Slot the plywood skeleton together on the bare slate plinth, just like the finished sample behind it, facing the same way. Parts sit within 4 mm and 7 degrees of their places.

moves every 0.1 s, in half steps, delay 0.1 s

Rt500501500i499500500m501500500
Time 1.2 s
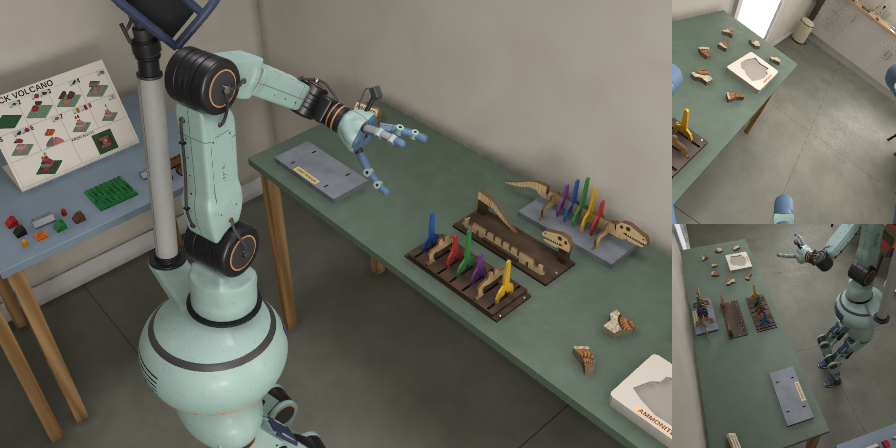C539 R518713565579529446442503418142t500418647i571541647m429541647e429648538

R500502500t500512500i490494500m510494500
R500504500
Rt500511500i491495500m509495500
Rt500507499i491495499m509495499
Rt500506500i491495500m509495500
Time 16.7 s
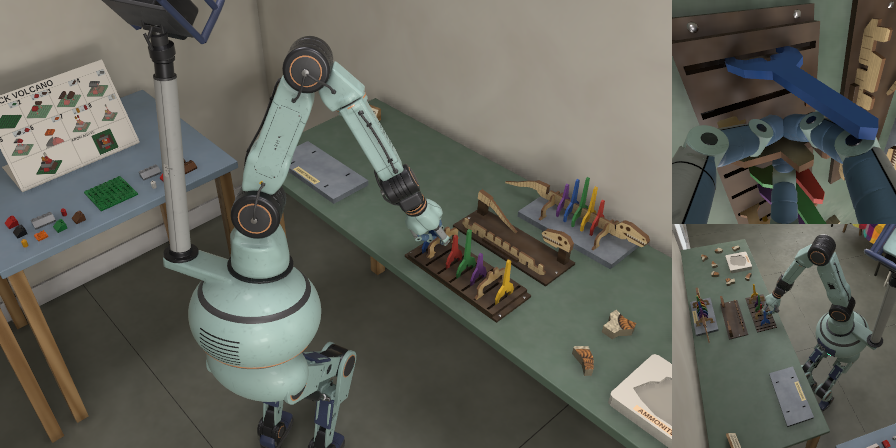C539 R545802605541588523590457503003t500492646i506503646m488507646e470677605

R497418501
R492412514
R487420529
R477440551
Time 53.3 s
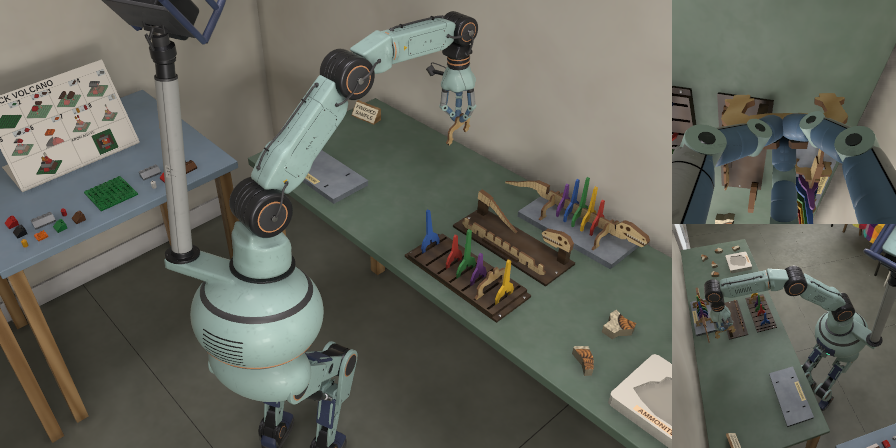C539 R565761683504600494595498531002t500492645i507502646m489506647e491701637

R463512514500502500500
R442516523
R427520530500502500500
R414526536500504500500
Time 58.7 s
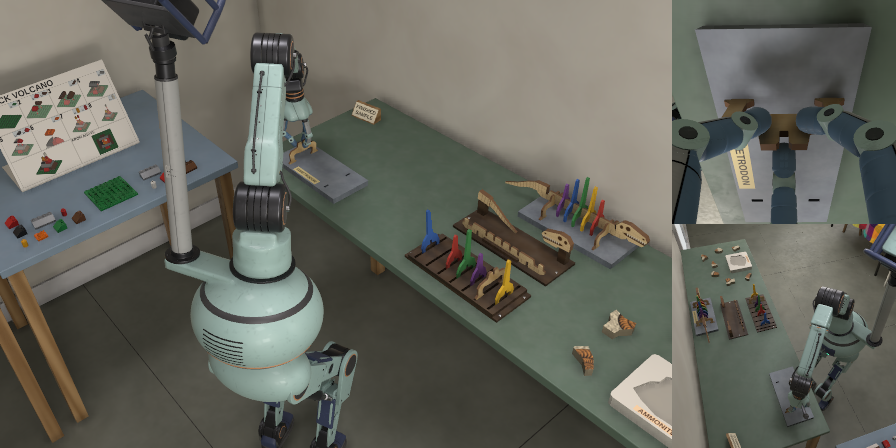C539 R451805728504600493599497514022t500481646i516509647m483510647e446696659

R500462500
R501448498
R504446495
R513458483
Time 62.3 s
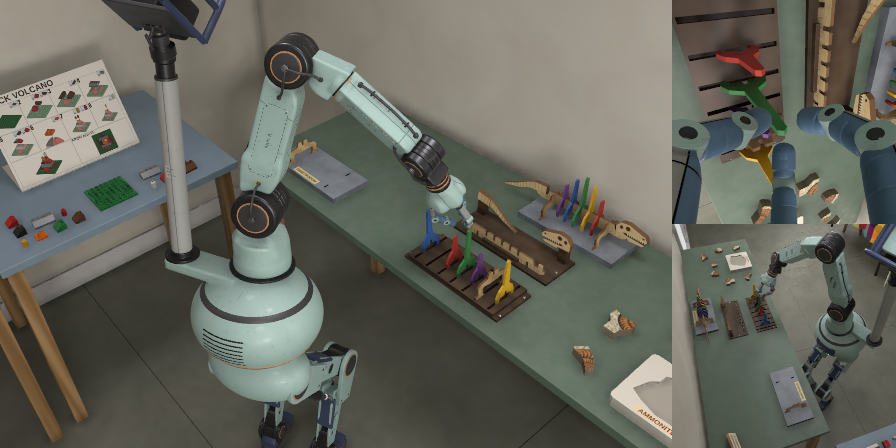C539 R557777590540589523591459504022t500481646i517510647m483510647e463673603

R559508422503500493500
R548528435502500494500
R535550451502502494500
R521568474
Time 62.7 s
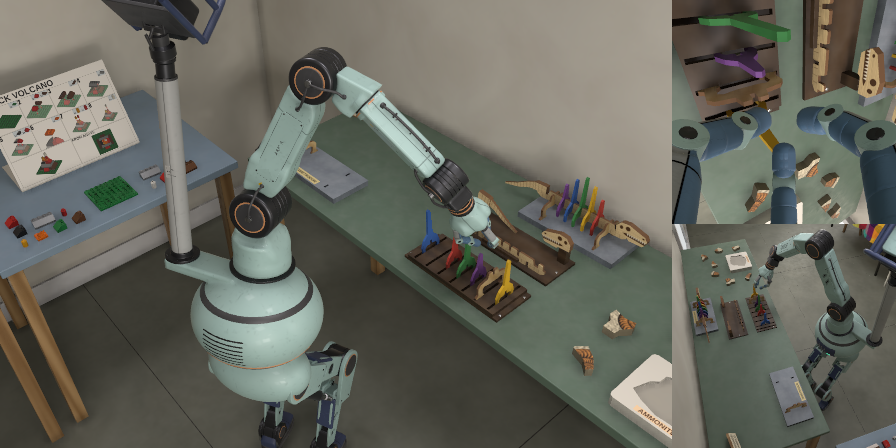C539 R569781574543587525589455502022t500481646i517510647m483510647e477678594

R509576488
R503568497
R500548500500500500500
R500524500
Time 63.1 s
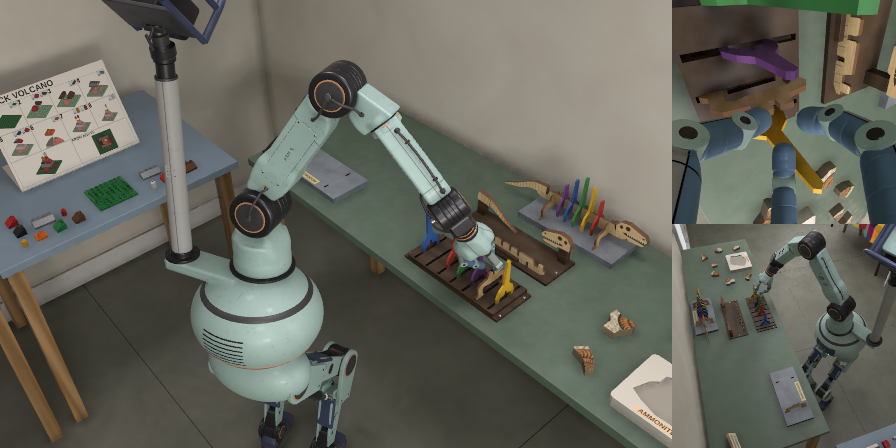C539 R571796572544586525589454501022t500481646i517510647m483510647e487684589

hold
R499500502
hold
R500502500
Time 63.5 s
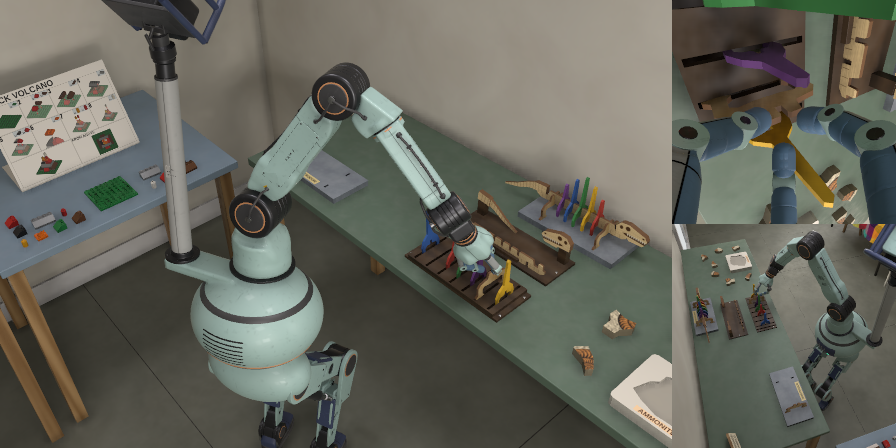C539 R571798572544586525589454501022t500481646i517510647m483510647e488685589

R502510501
R501522503501500498500
R501528503
R502528501
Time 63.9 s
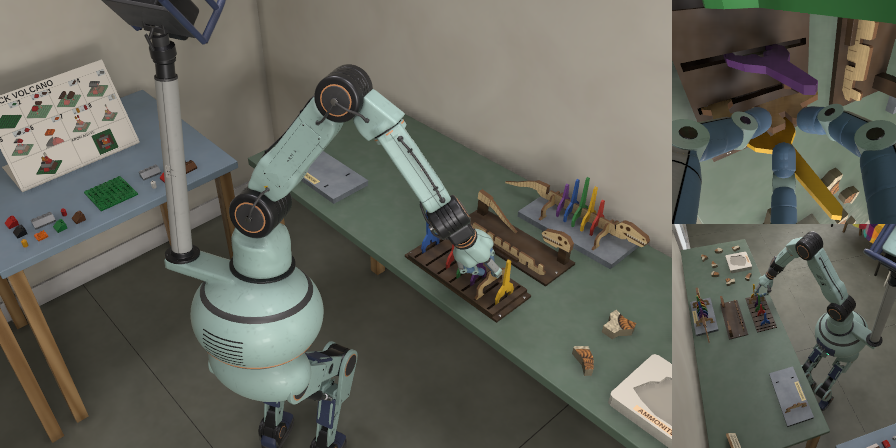C539 R571801572545586525588453501022t500481646i517510647m483510647e490686588

R500528500
R500530500
R500528500
R500526500
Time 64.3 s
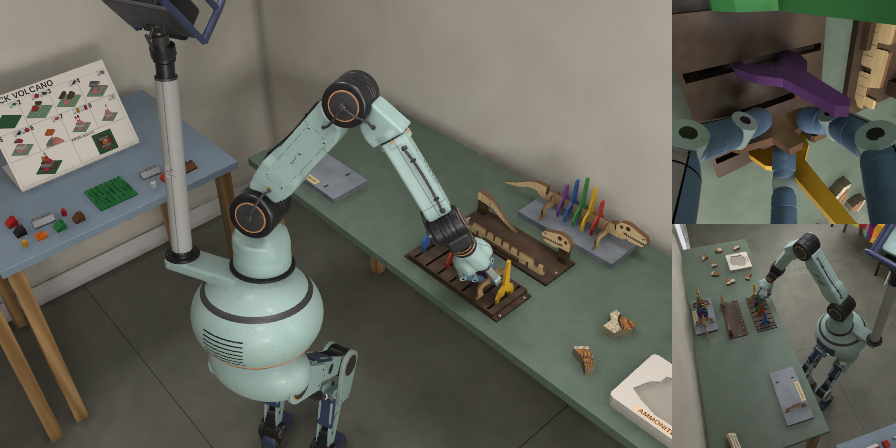C539 R572807572545586526588453501022t500481646i517510647m483510647e493688587

R498516499
hold
hold
hold
Rt500505500i496498500m504498500
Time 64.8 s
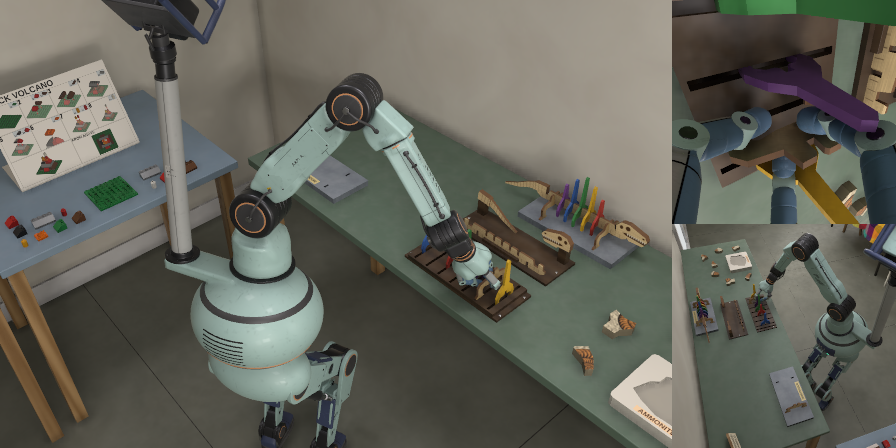C539 R571810572545586525588453501022t500481646i517510647m483510647e495690586

hold
Rt500505500i496497500m504498500
Rt500505500i495497500m505497500
Rt500505500i495497500
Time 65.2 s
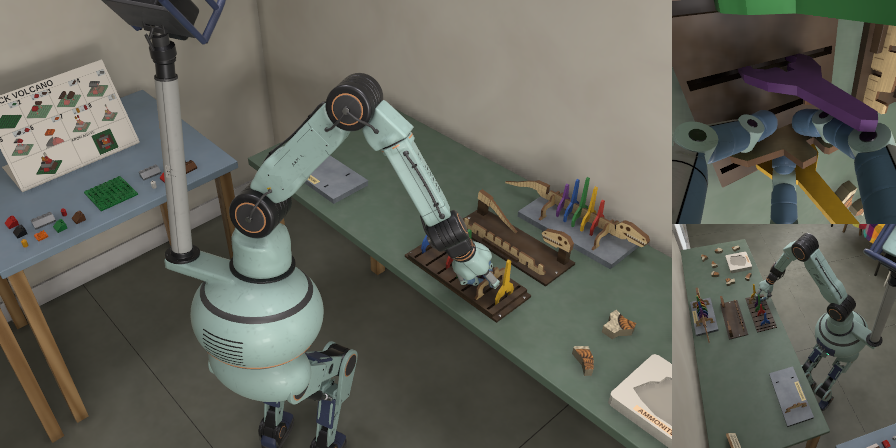C539 R571810572545586525588453501013t500486646i513507647m487508647e495690586

Rt500505500i495497500m505497500
Rt500499500i494497500m500500499
Rt500499500i494497499
Rt500502499i497499499m503498498
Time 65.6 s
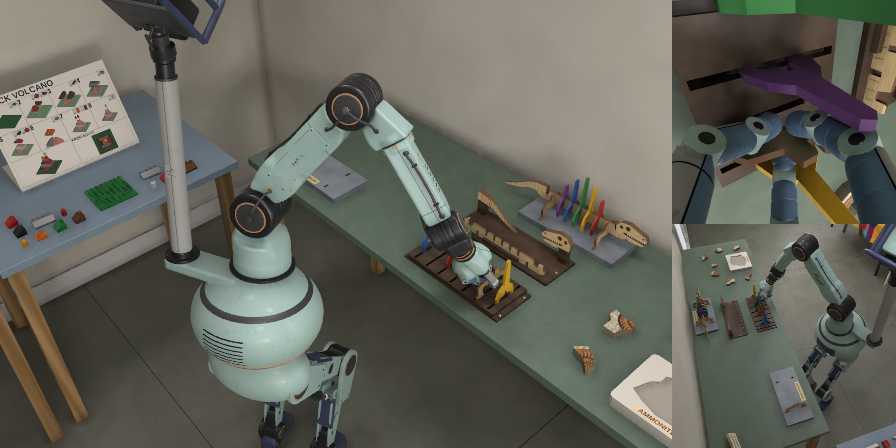C539 R571810572545586525588453501008t500489647i509504648m488507648e495690586

Rt500506498i494498496m509495497
Rt500509496i491496494m513493494
Rt500509496i489495493m515492493
R500498500m514492492
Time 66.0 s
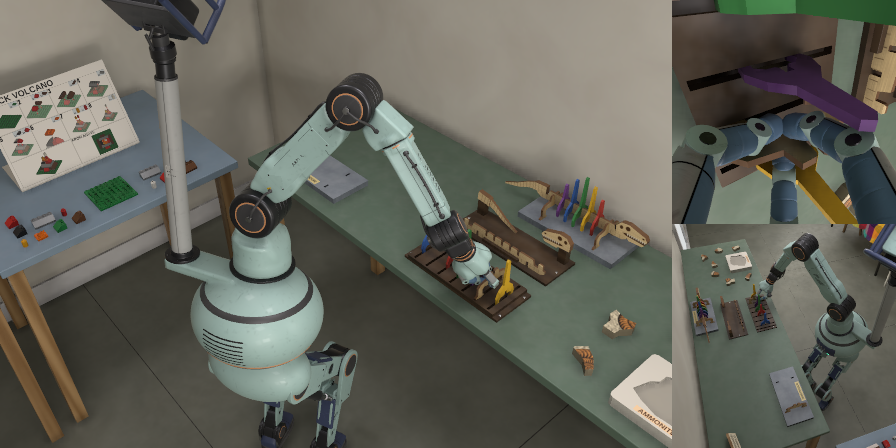C539 R571810572545586525588453501003t500491646i507502646m489507647e495690586

R500488500
R500478500
R500472500
R500474500
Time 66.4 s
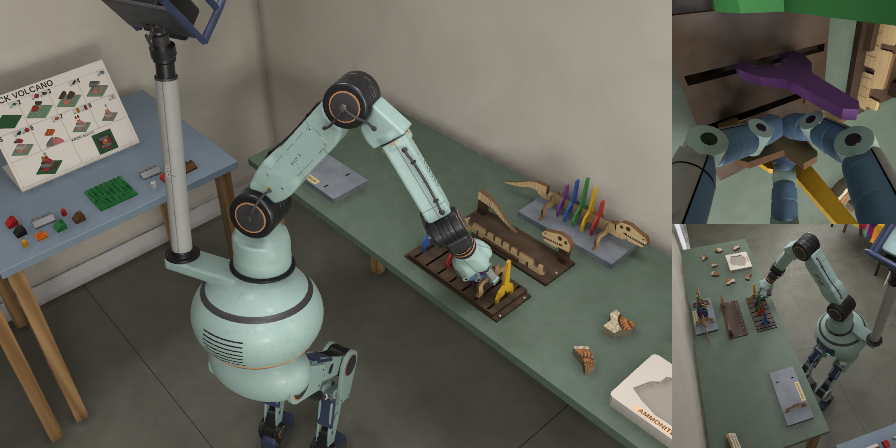C539 R571807572545586525588453501003t500492646i507502646m489507647e494689587

R500484500
hold
hold
hold
R500482500
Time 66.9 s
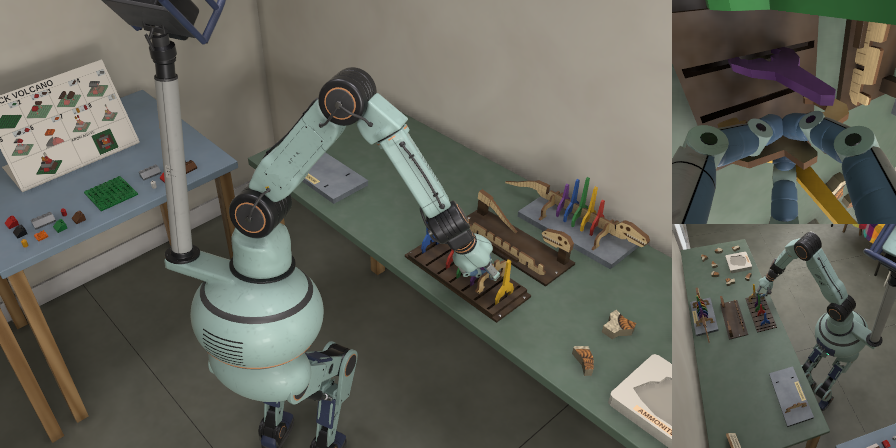C539 R571804572545586525588453501003t500492646i507502646m489507647e492687587

R500460500i490497494m514491492
R500434500
R500414500
R500400500
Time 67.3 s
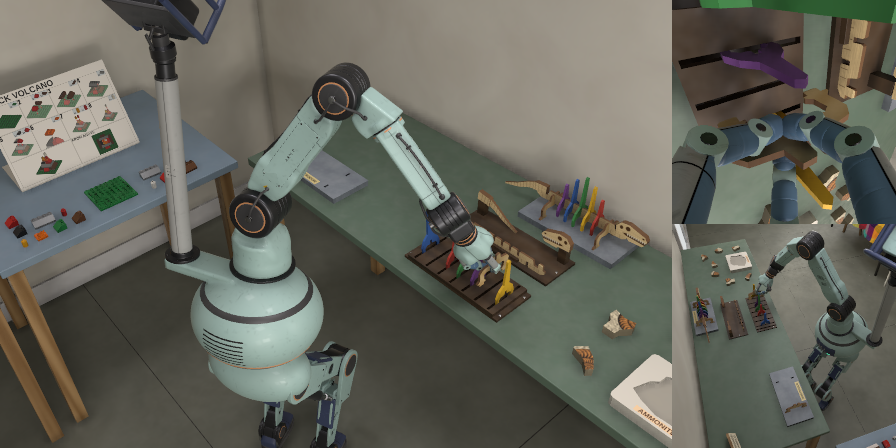C539 R571796572545586526588453501003t500492646i507502646m489507647e487684589

R499394502
R497398507
R494408517i490498495
R488428536
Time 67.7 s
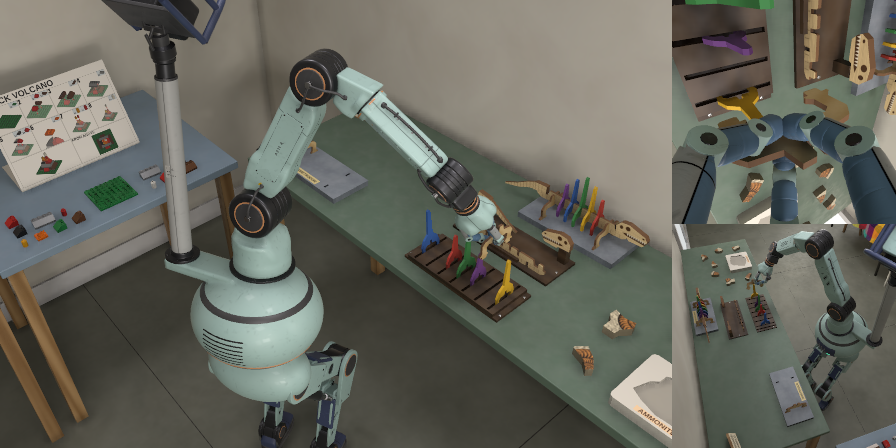C539 R571774573545586525588453501003t500492646i507502646m489507647e476678593

R483452558
R475480578
R469500593
R468510601
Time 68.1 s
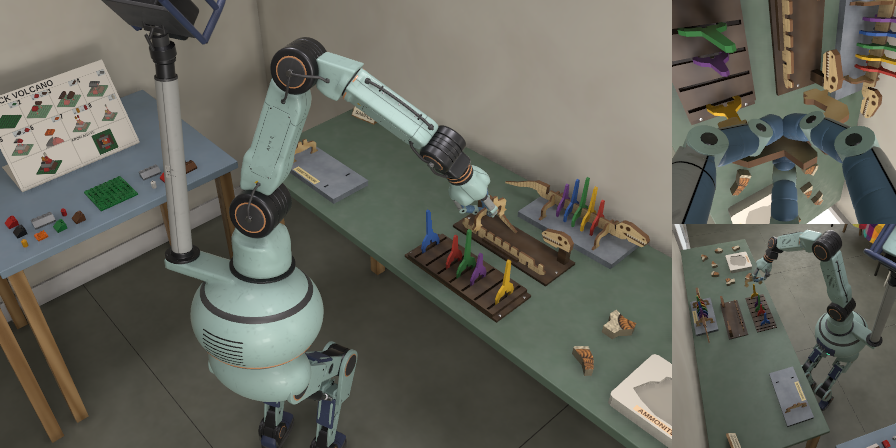C539 R567763585545586525588453501003t500492646i507502646m489507647e466674600

R467514605500500500500
R465516604i490499495m514490491
R466516602
R464514602
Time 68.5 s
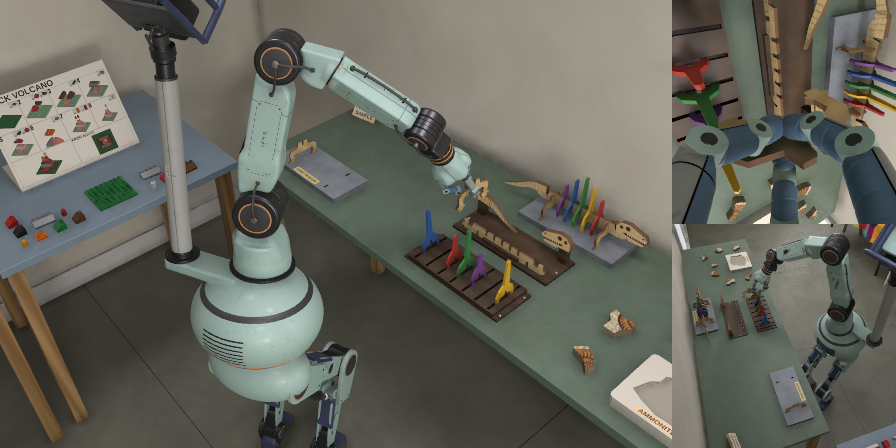C539 R560765607545586525588453501003t500492646i507502646m489507647e456672607

R460516600
R455518598i491499496
R449518596
R444518592
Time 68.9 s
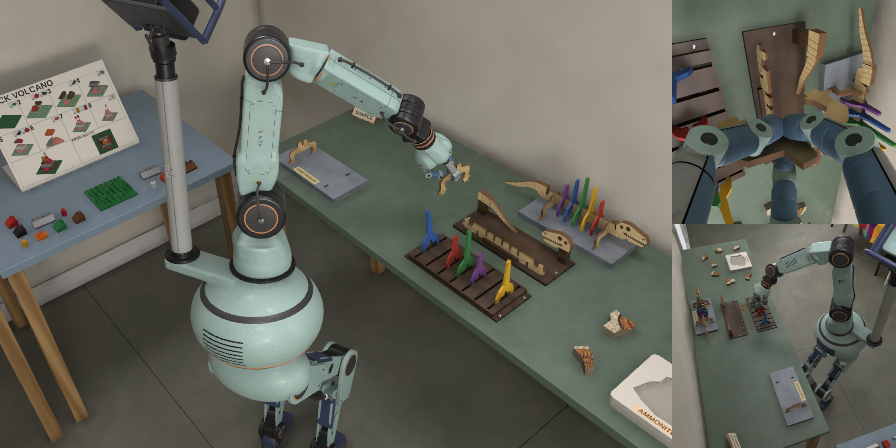C539 R551769628545586524588453501003t500492646i507503646m489507647e448671609

R441520589501500498500
R437522583
R430522583
R425522579
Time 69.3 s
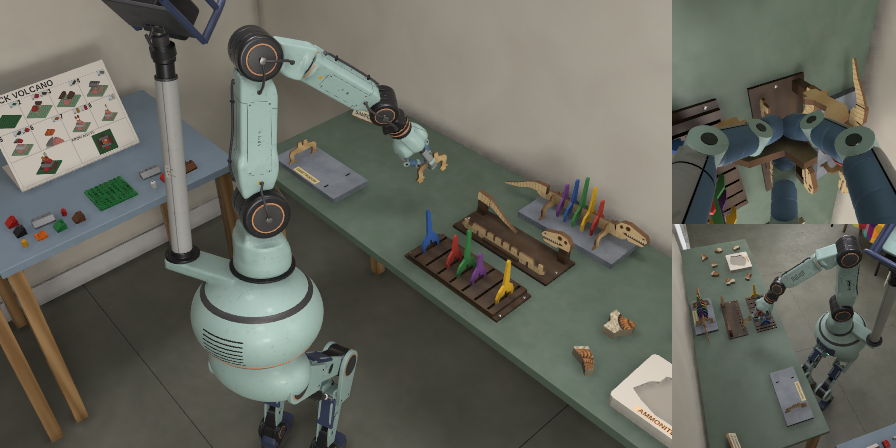C539 R539774648546585524588452502003t500492646i507503646m489507647e442670608

R423524574
R416526569
R414526564
R409528560t501507496m515490490
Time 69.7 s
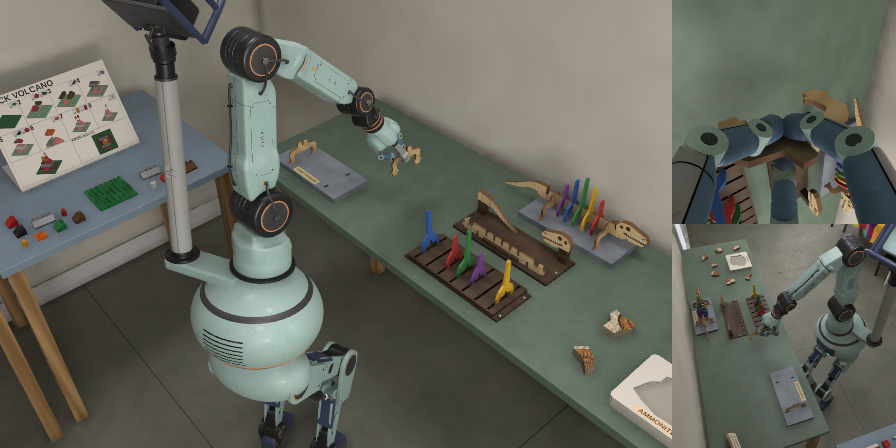C539 R522779663546585524588452502003t500492646i507503646m489507647e441670606

R408530557
R409530554
R407530553
R407528553
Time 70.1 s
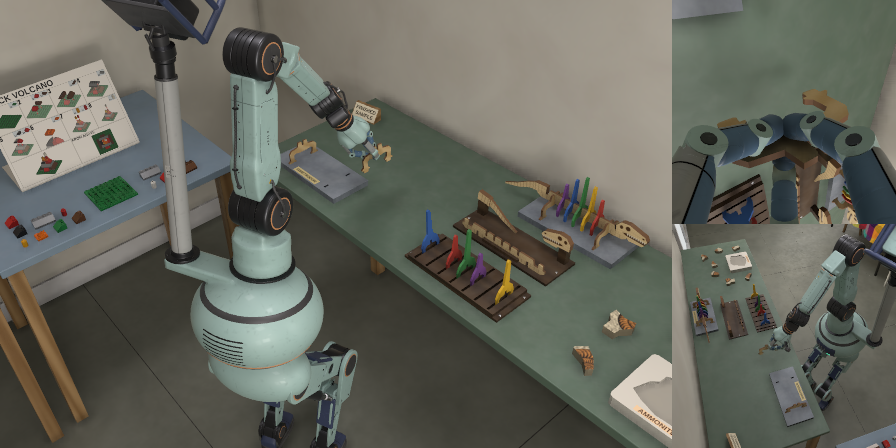C539 R502785676546585524588452502003t500492646i507503646m489507647e443670607

R409530554501502503500
R415532549
R421536545
R443548532
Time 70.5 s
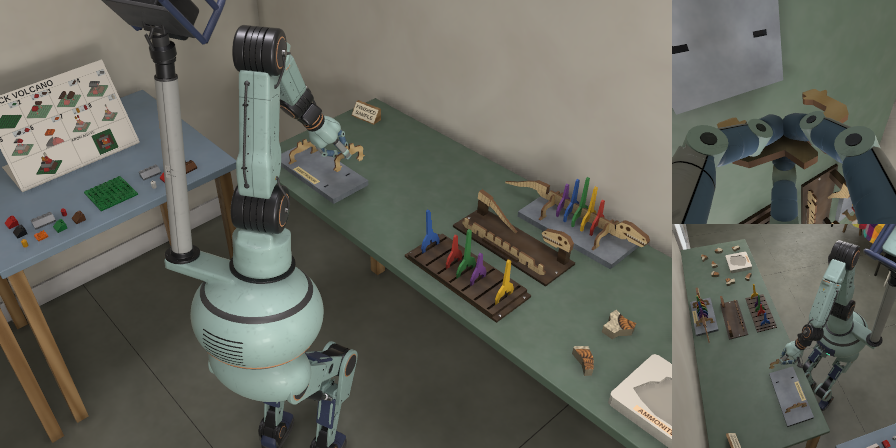C539 R483791687546585523588452501003t500492646i507503646m489507647e445672615

R465560519
R484558509
R495548502
R500526500
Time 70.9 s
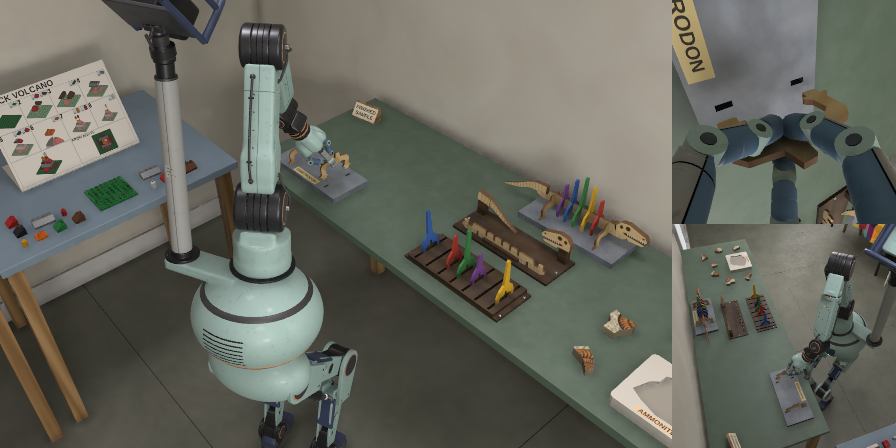C539 R474802692546585523588452501003t500492646i507503646m489507647e445676629

hold
hold
hold
R500500500
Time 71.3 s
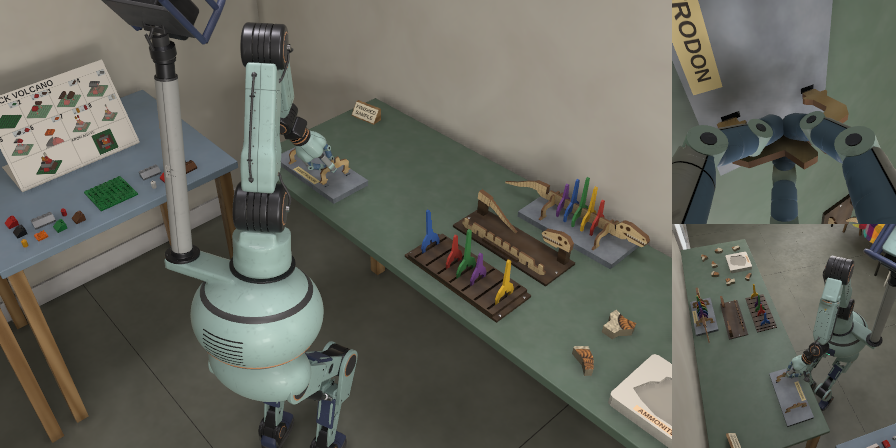C539 R474806692546586524588453501003t500492646i507503646m489507647e445678632

R502502501501498498500
R508508501
R510510502503498499500
R506508502
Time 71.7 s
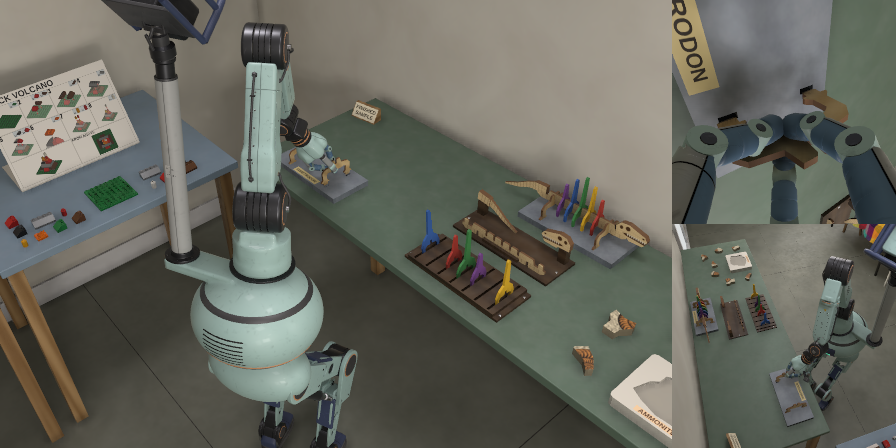C539 R474806692546585524588452502003t500492646i507503646m489507647e446678632

R500506500500498500500
R498508499
R500510500
R500512500
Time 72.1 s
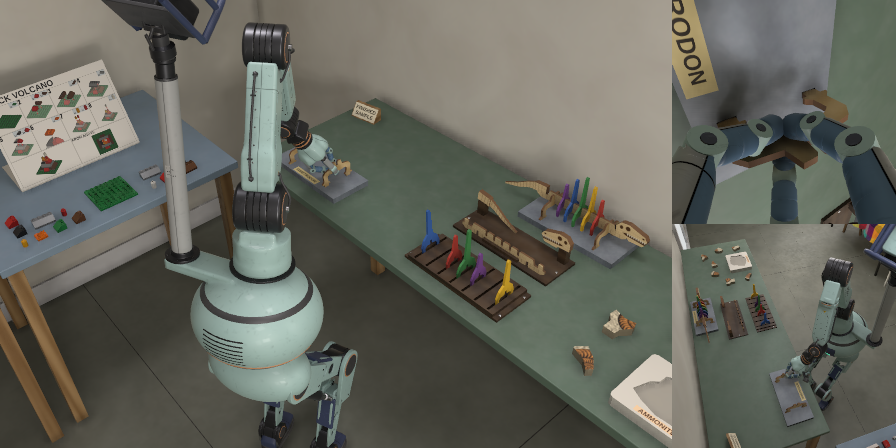C539 R475808692546585525588452502003t500492646i507503646m489507647e446679634

R500510500
R500508500
R500506500
hold
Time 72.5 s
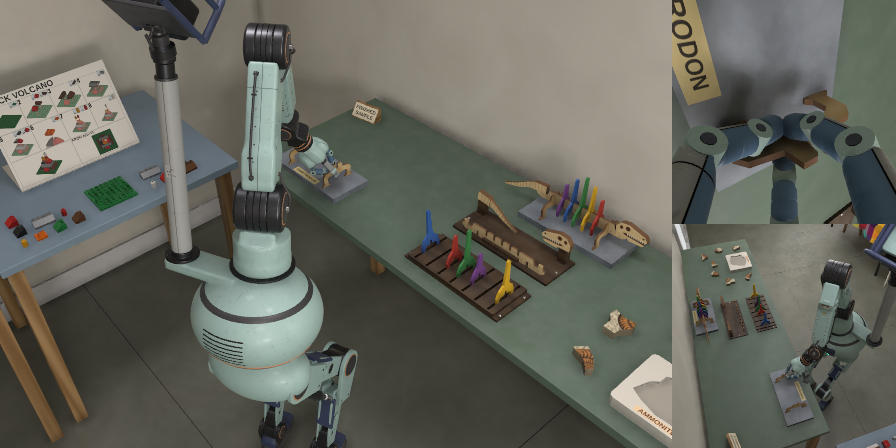C539 R475810692546585525588452502003t500492646i507503646m489507647e446680636

hold
Rt501503498i496500498m508495495
Rt500499500i500499500m500499500
Rt500498500i502501500m498501500
Rt500496500i504502500m497502500
Rt500491500i509506500m493503499
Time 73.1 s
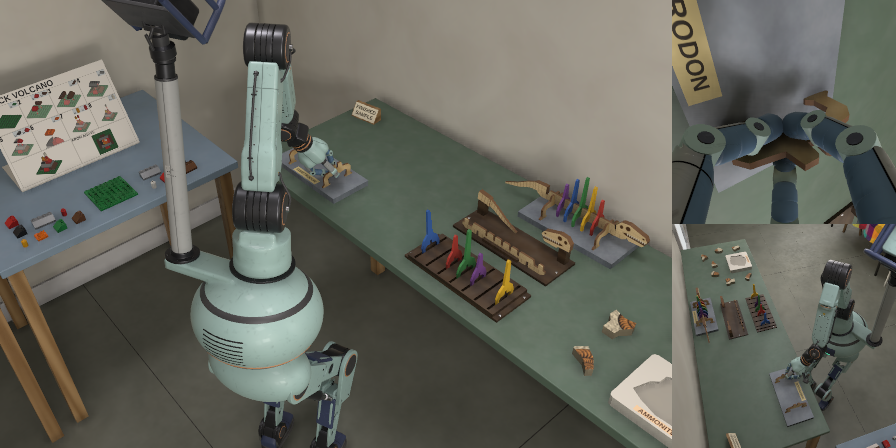C539 R475811692546585525588452502006t500490646i508503646m487508647e446680636

Rt500490500i509507500m493503499
Rt500493501i506505501m497501500
hold
Rm502499500
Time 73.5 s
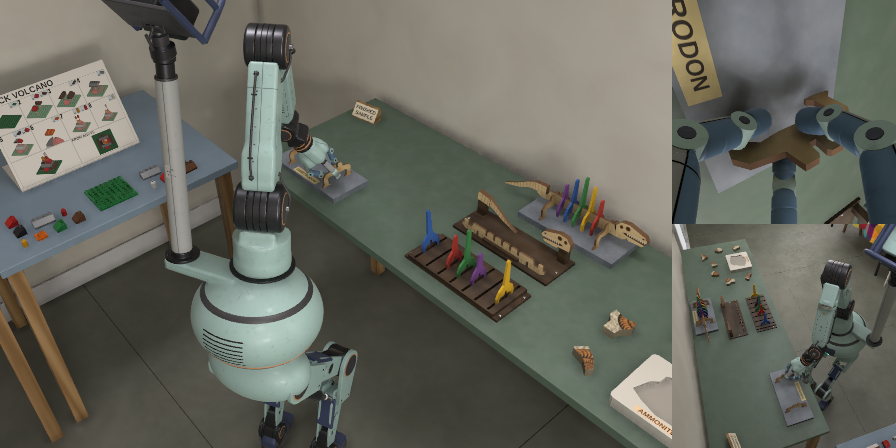C539 R475811692546585525588452502023t500481646i516509646m482511647e446680636

hold
hold
R500482500i500501500m499500500
R500460500m499500500
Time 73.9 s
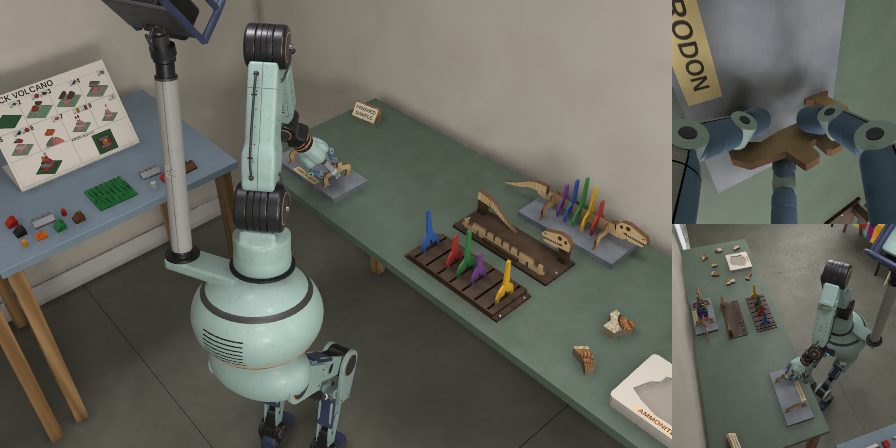C539 R475810692546585525588452502023t500481647i517509647m483510647e446680636

R501436498
R501416498
R500402500
R501396498
